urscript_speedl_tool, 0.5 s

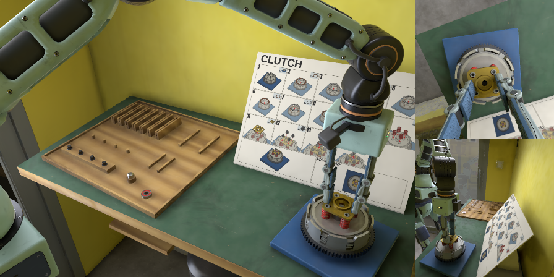R 228 483 524, -1 100 0, -82 0 57, 41. Base. Camera 610, -3 54 84, 100 6 0

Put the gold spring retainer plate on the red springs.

speedl(in_tool([0.002, 0.017, -0.027, 0.00, 0.00, -0.02]), a=5)
rq_move(213)
set_base([0.000, 0.000, 0.000])
